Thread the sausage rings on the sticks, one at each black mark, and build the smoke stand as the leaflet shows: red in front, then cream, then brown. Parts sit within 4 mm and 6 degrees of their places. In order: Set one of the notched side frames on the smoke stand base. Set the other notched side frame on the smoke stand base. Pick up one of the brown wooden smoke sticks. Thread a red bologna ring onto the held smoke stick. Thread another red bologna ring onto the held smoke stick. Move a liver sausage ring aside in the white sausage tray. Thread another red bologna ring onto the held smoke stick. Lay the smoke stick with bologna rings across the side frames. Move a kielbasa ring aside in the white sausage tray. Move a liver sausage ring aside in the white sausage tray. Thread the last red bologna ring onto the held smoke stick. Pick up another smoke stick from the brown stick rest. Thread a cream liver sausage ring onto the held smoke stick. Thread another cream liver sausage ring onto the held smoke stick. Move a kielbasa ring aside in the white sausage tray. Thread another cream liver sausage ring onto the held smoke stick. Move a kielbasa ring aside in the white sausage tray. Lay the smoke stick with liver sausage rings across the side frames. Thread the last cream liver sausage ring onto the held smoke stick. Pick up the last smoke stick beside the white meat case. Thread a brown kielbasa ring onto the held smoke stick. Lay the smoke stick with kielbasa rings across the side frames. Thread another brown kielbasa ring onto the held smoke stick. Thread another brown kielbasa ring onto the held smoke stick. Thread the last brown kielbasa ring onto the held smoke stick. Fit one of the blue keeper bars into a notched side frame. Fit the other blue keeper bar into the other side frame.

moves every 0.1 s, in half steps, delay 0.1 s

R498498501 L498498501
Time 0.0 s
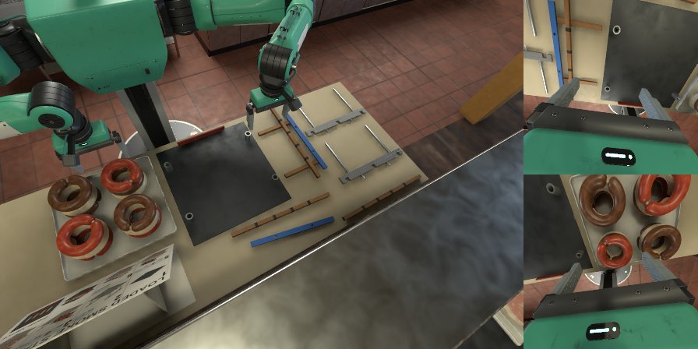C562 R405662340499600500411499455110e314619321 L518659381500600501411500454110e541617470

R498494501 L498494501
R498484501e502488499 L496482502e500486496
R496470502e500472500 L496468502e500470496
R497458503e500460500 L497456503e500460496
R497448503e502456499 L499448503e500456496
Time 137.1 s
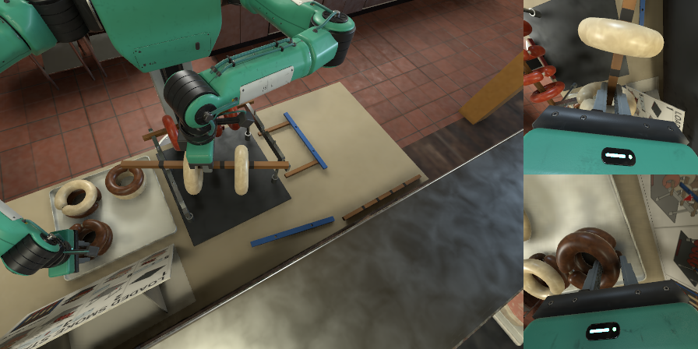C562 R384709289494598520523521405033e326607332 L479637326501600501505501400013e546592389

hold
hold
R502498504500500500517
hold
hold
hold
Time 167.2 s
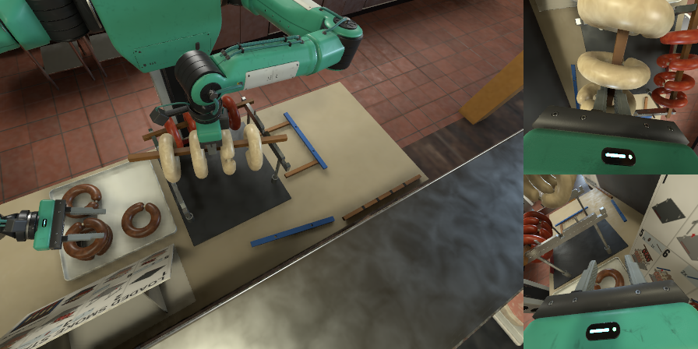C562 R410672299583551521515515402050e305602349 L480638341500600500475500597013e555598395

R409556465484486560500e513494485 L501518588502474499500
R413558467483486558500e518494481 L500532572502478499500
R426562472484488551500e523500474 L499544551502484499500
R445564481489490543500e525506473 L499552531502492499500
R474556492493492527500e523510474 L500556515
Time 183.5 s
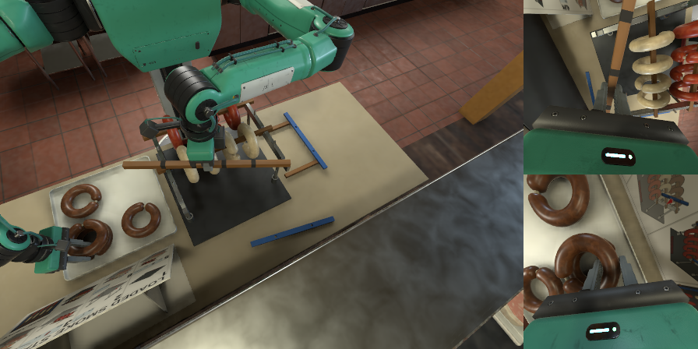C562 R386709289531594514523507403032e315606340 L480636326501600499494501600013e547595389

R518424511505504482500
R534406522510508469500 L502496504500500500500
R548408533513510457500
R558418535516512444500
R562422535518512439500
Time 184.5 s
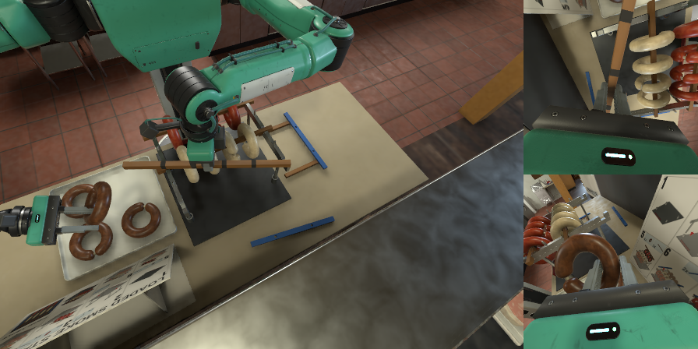C562 R410667303592535518513516402032e301607355 L480636326501600499494501600013e547595389

R554418532518512439500
R550420532516512440500
R544426528514512445500
R538434525513512452500
R527450521512508464500
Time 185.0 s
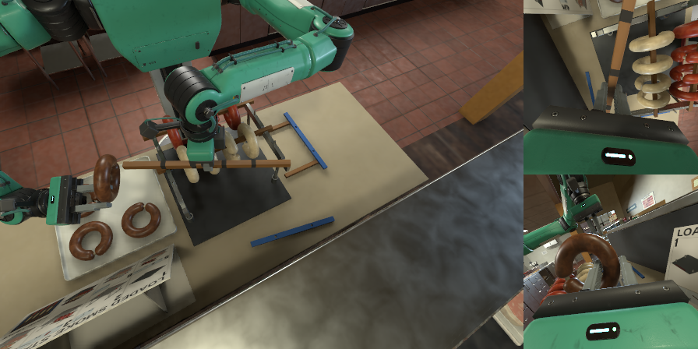C562 R424646311598480508513525404032e302611354 L480636326501600499494501600013e547595389

R517466514507506477500e513510485
R508482507503502488500e511502486
R504492505
hold
hold
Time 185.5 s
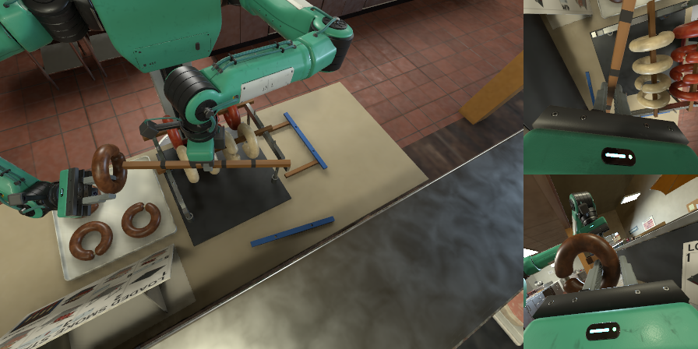C562 R427641313594465503513527405032e304613352 L480636326501600499494501600013e546596389

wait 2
R516496506502502499500
R536494508503504501500
R559496508
R575496510
R584498510
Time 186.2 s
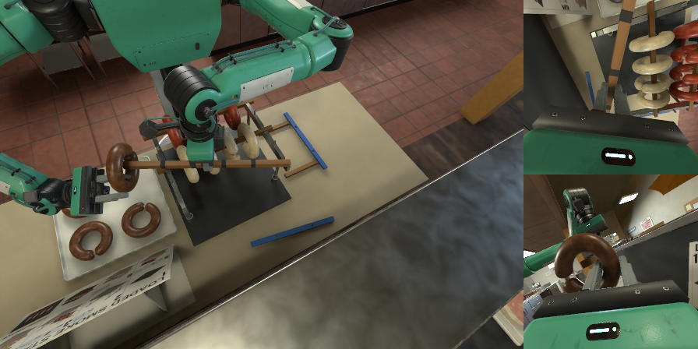C562 R436640314594466501512528405032e307615348 L480636326501600499494501600013e546596389

R586498509
R580498507
R571498507
R555502505e544518471
R540506506e536512477
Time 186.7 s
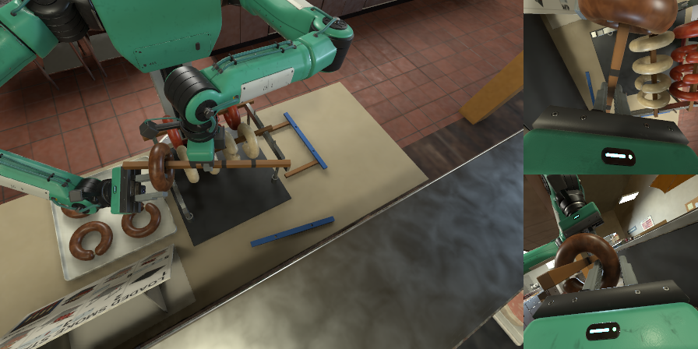C562 R457641315594466501512528405032e320623338 L480636326501600499494501600013e546596389

R528508505
R524508504
R513504505
L502498504
hold
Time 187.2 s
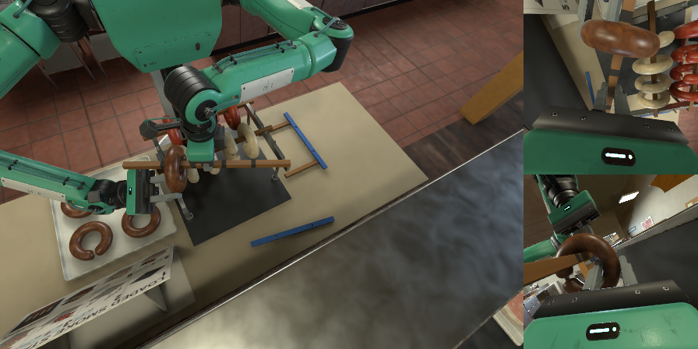C562 R463643316594466501511528405032e327626334 L480636326501600499494501600013e546596389

hold
R502498504500500500522
hold
hold
R501498502
R497498503
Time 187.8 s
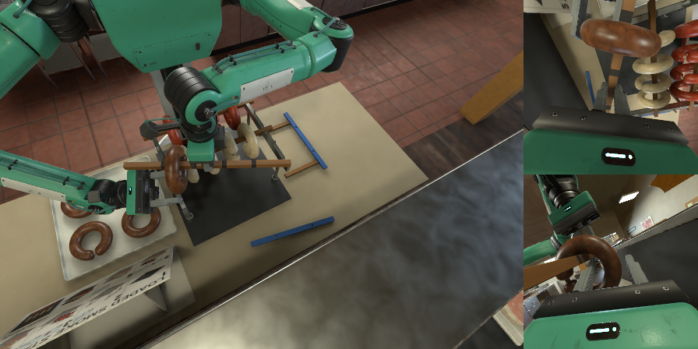C562 R463643316594466501512528405054e327626334 L480636326502600499494501600013e546596389

R481502502
R461506502498500501496
R444512503497498503500
R434520506493494510500
R427534509487488524500
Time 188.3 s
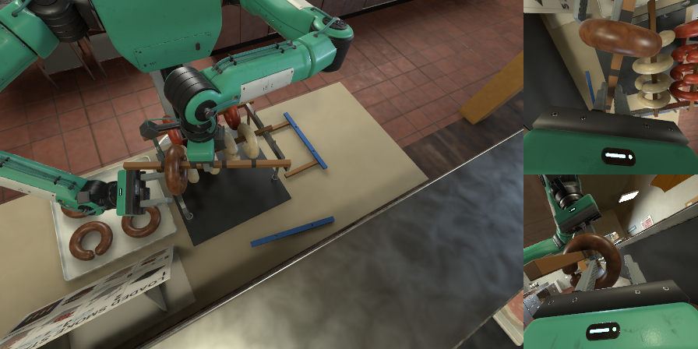C562 R455645315594467502512528405050e321623337 L480636326502600499494501600013e546596389

R422548512479480536500 L502496504501498502500
R416558514474476545500 L502496504501486502500
R411562512473474547500e464448527 L501496502499470503500e500496500
R407564512474474549500 L500498504498450501500
R407564512472474550500 L500496504500434500500
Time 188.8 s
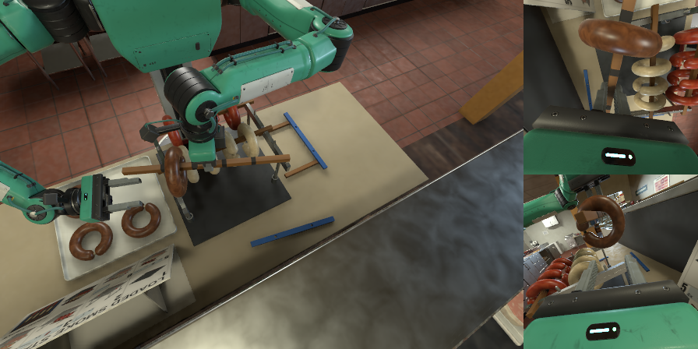C562 R433659318597501522522514404050e308611346 L480636326501600500483500599013e546595389

R405564513472474550500 L502496504501424502500
R404562511472472550500 L501496502499416503500e501496502
R402562507472472550500 L502496504499412503500
R400562506472474550500 L502496504499412503500
R398562507472474550500 L502496504499410503500e497496497
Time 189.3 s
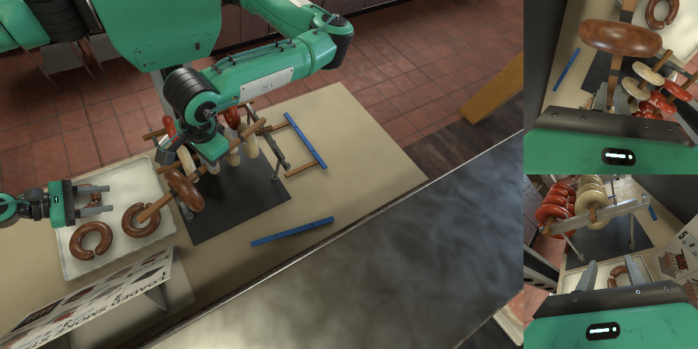C562 R406676320578550538541504409050e301605355 L480636326502600501421501561013e546594389

R398560507472472550500 L500496504499410503500
R399560505471472548500 L500496504498412501500
R403560505471474548500 L501496502500412500500e497498499
R420562508477478541500 L501496502500412500500
R441562511482484532500 L501496502498410501500e501494502
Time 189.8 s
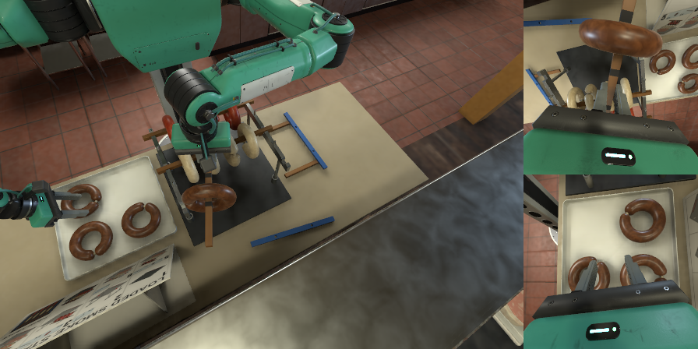C562 R378693320538586534560505420050e296605361 L480636326501600502402501481013e546593389

R468554512489490520500 L501498502498410501500
R492538510493494510500 L502496504498412501500
R499520507 L502496504497412499500e497492499
L502496504497412499500
L500496504499420498500
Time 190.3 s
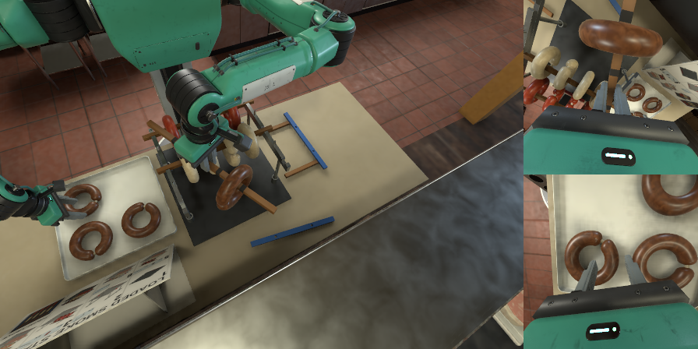C562 R370706322521594528566508426050e297606360 L480636326500600501450501414013e547592389

R502496504 L502496504499434498500e495488498
L503496501499452498500
L501496502499468498500
L502498504499484498500
L502496504499494498500
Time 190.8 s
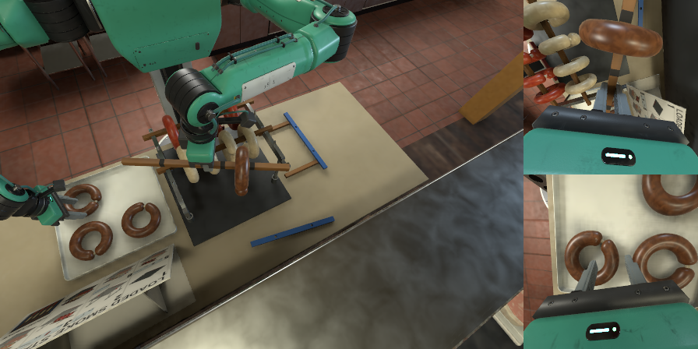C562 R370706322521594528566507425050e297605360 L480636326500600501503501400013e547590390

hold
hold
R501514506503500501500
R502528510503502501500
R505534511
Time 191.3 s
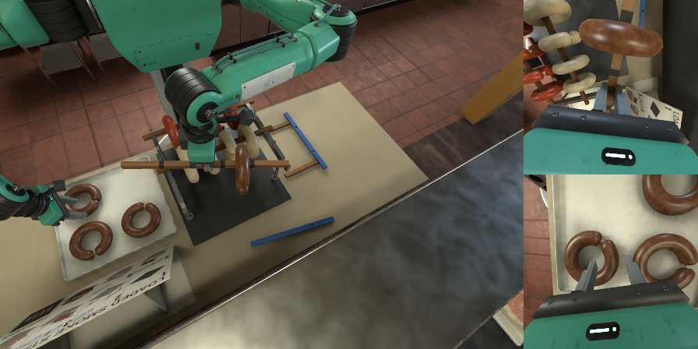C562 R370707323520594529566508426050e298606359 L480636326501600501506501400013e547590390

R507532510500500500500
R508528512e515514484
R507522510500500500500
R502512508
R502502504
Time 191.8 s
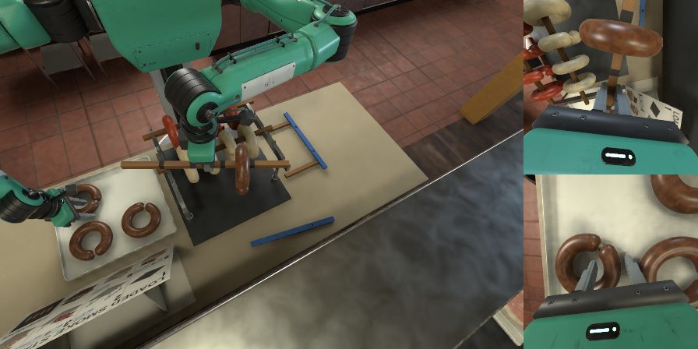C562 R372716325520593530566509425050e301608355 L480636326501600501506501400013e547590390

hold
R502498504500500500460
R501496502500500500460
R501496502500500500460
R501498502500500500490
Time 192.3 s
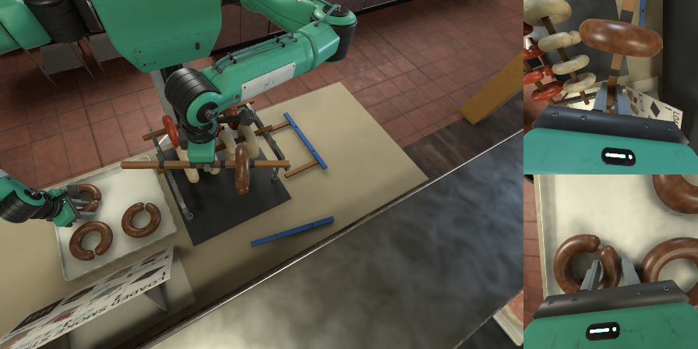C562 R372717325521593530566509425035e301608355 L480636326501600501506501400013e547590390

R501496502500500500490
R500496504500500500490
R500496504500500500490
hold
R501496502
hold
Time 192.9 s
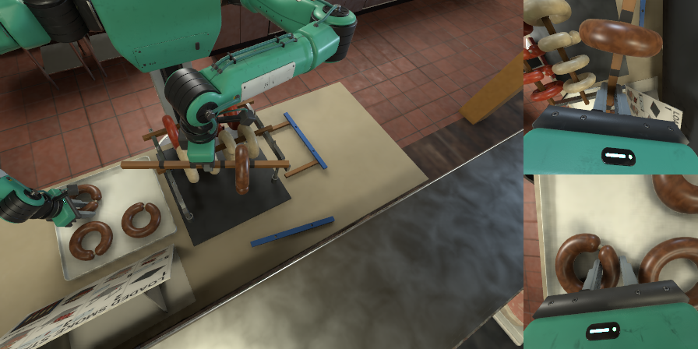C562 R372717326521593530566509425032e301608355 L480636326501600501506501400013e547590390

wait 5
R502476504
R505452502501502497500
R518428501506506489500
R532410498512512479500
R551410496520518467500
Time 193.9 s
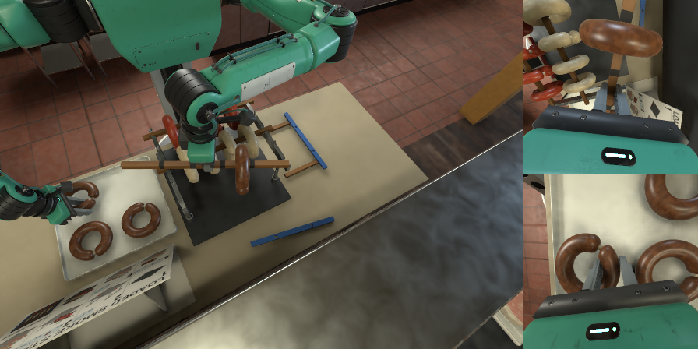C562 R374708325525592531565508424032e298607359 L480636326501600501506501400013e547590390

R566416494526524455500
R571420492528526450500
R569420488528526450500
R568420489526524451500
R568420489526526451500
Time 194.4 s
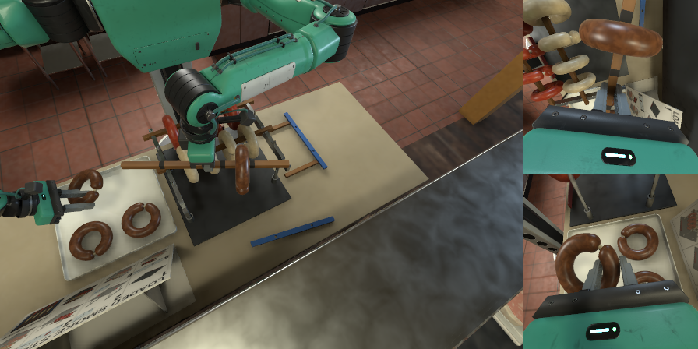C562 R390685323564566539549504413032e296606361 L480636326501600501506501400013e547590390

R568418486528526450500
R567418487529526452500
R564418486529526452500
R561418485528526450500
R561418483526526451500
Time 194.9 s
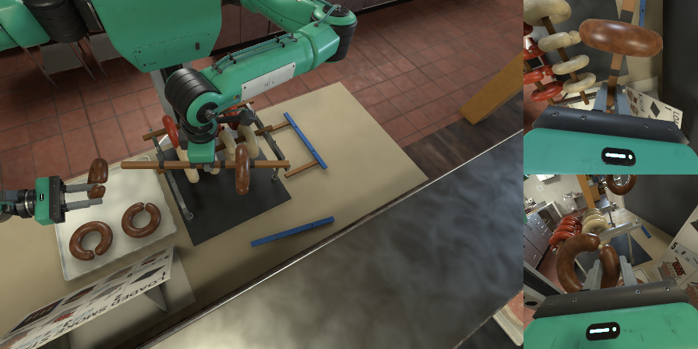C562 R408664319593520531529511405032e297607359 L480636326501600501506501400013e547590390

R559420484527526453500
R552426485526524455500e522508470
R544436486522520461500e525508469
R533452491515516471500e519512478
R523472496510510482500
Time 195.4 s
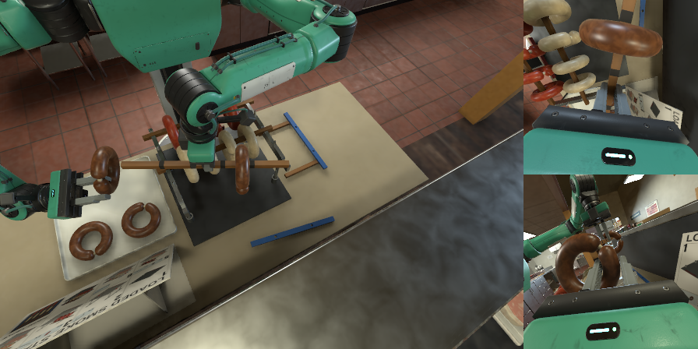C562 R423643314596474508515524404032e302610354 L480636326501600501506501400013e547590390

R511486499505504491500
R503492503
hold
hold
R502498504502500499500
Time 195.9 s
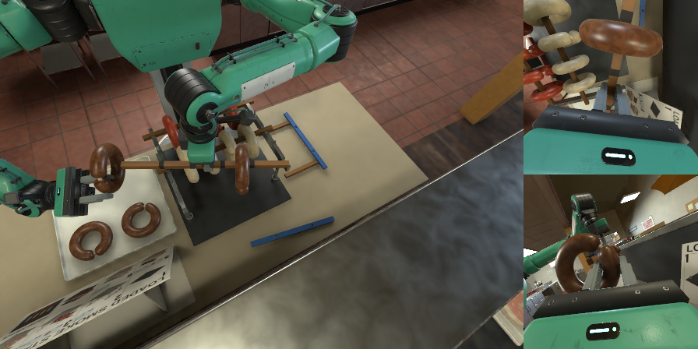C562 R426640313594466503513527405032e303611352 L480636326501600501506501400013e547590390

hold
R511498506
R526498508501498497500
R546500510
R568500509
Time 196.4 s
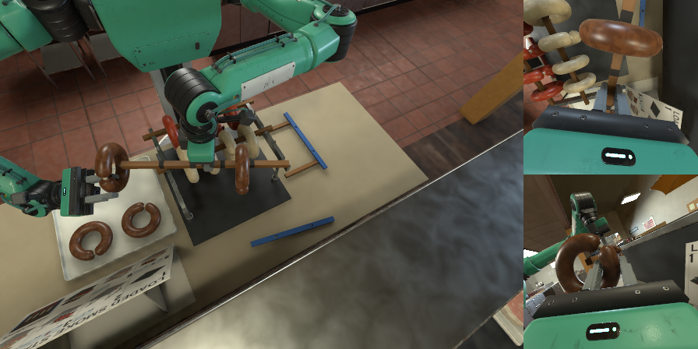C562 R429640313593465503514528405032e305612350 L480636326501600501506501400013e547590390

R583498508
R590498509e560522448
R590498509e563520449
R592496509
R587498508
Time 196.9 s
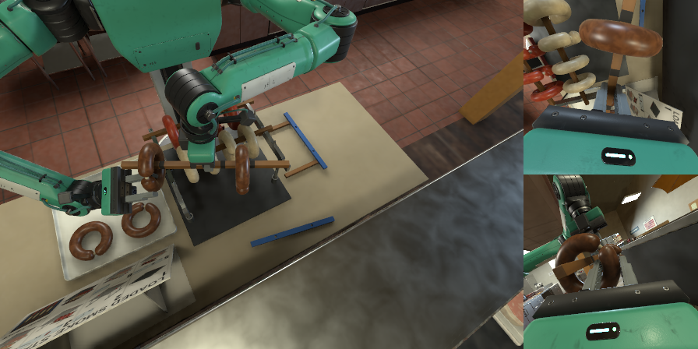C562 R452641315593464503514528405032e318618338 L480636326501600501506501400013e547590390

R581500509
R568500509
R551504505
R535508504
R527510505e531508486
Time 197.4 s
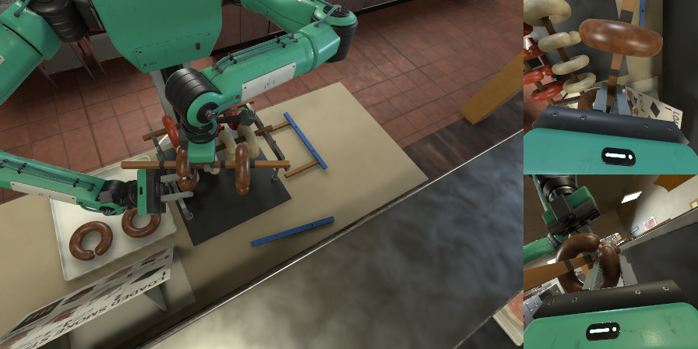C562 R471642316593465503514528405032e333625330 L480636326501600501506501400013e546590390

R520506504
R511500504
hold
hold
hold
hold
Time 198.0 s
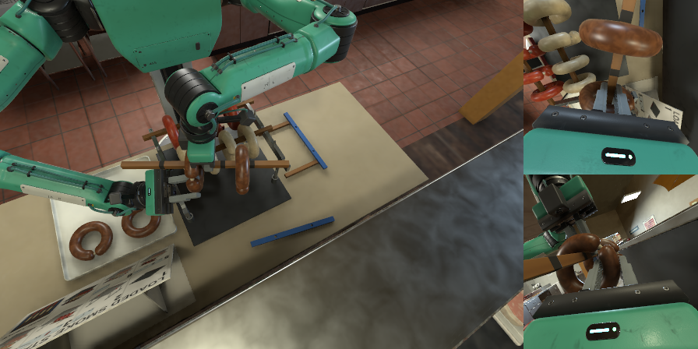C562 R474643317593465503514528405032e337626328 L480636326501600501506501400013e546590390

hold
R500500504
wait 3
R502498504499500498522
hold
hold
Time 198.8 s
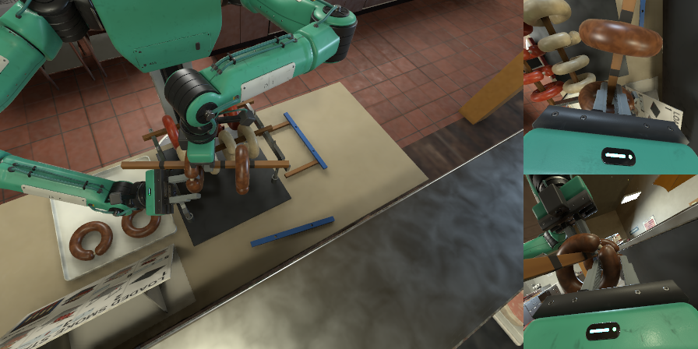C562 R474644317593464503514528405047e337626329 L480636326501600501506501400013e546590390

hold
R488500503
R470504503
R451510503497498503496
R436512505493496510500
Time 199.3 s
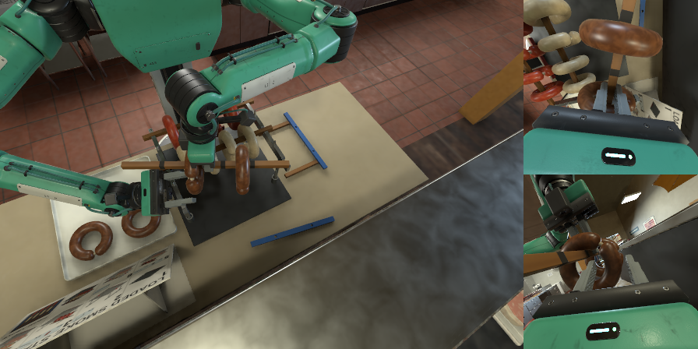C562 R470645316593464503514528405054e335626330 L480636326501600501506501400013e546590390

R433510508487490519500
R440508512477482532500
R443510515469478543500e457418517
R441510516466476546500e465412516
R437512516466476546500
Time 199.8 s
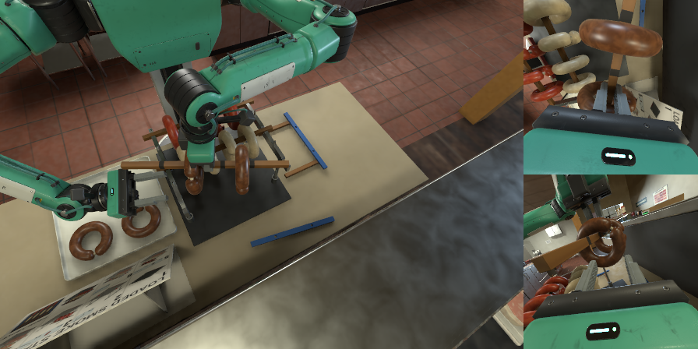C562 R452648318598493521522514403050e321612336 L480636326501600501506501400013e546590390

R434512515465476549500
R432514514465476549500e474452525
R431516512465476549500e474476525
R430526510465474549500e479490521
R429534508466476551500e487496515
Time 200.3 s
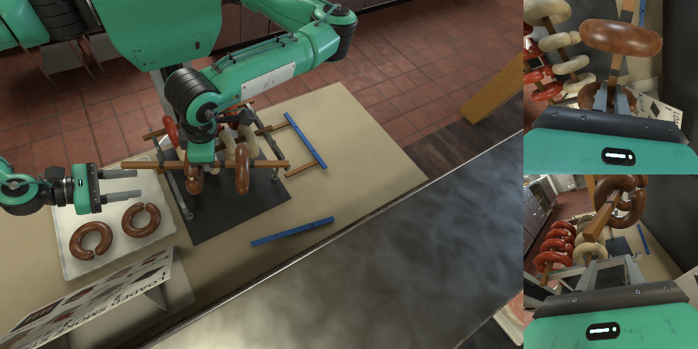C562 R433653321583543536541497409050e311597344 L480636326501600501506501400013e546589390

R428548506466476551500e488498512
R427564505465476549500e497494503
R432584505468478545500e506506493
R441604505474482538500e515512484
R452618505479484532500e520522477
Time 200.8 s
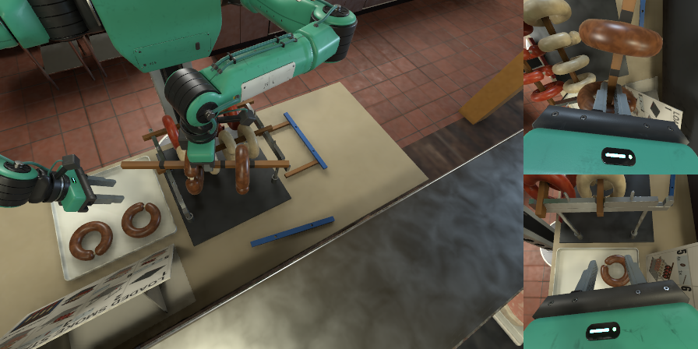C562 R414671322549582530561493421050e307597347 L480636326501600501506501400013e546590390

R464620503481488526500
R476608505485492520500
R488592508489494514500e528530474 Le497500499
R496572511493496510500
R502550510
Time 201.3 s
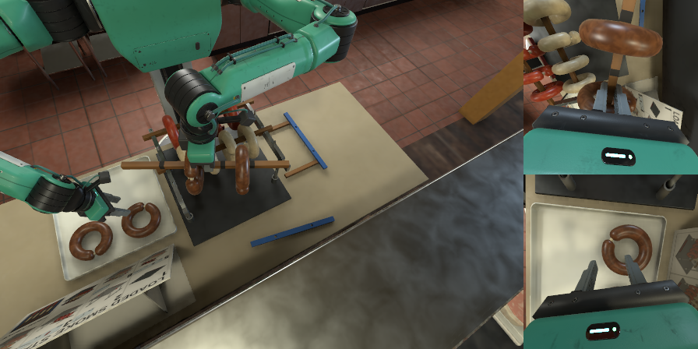C562 R407701323529593523570495428050e313603342 L480636326501600501506501400013e546590390

R505528506
R502512505498500501500
R502500504
hold
hold
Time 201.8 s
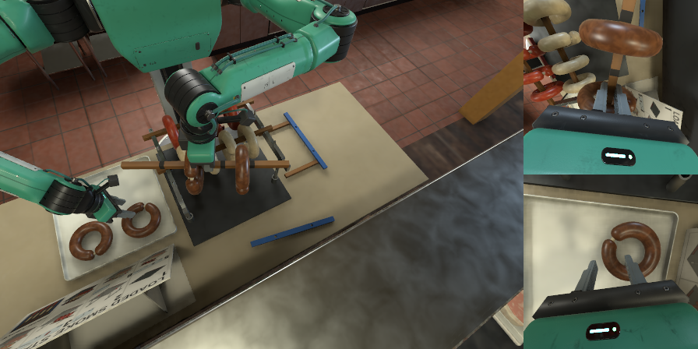C562 R407706324528593522570495429050e316606339 L480636326501600501506501400013e546590390

hold
R502512505499498498500
R504528509498496496500
R507532510498498496500
R509530509
R509528509
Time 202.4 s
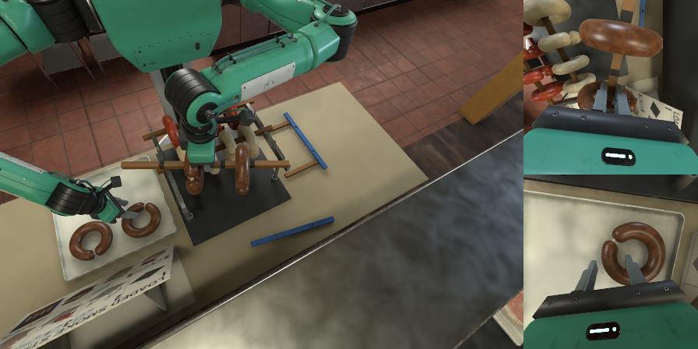C562 R408712325530593522571494430050e317608338 L480636326501600501506501400013e546590390

R509524509
hold
R502502504
hold
R502496504500500500460
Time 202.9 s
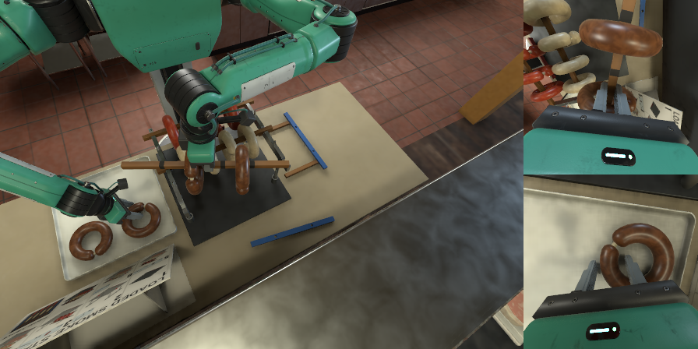C562 R410717326530593522571493430050e320610336 L480636326501600501506501400013e546590390

R502496504500500500460
R501498502500500500460
R501498502498500501490
R501498502498500501490
R499498503500500500490
